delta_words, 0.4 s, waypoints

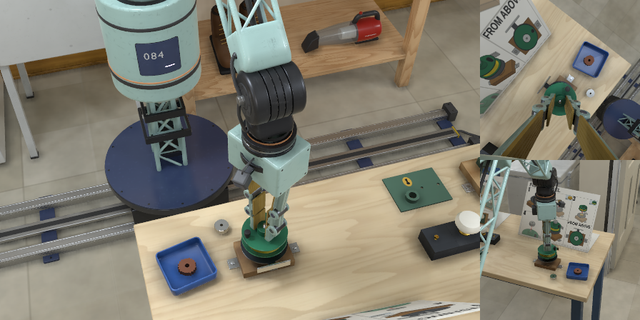R 39 932 667, 0 100 0, -70 0 71, 27. Camera 1052, -1 75 67, 100 1 0

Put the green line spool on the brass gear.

R down 4 tipaway 0 close 8
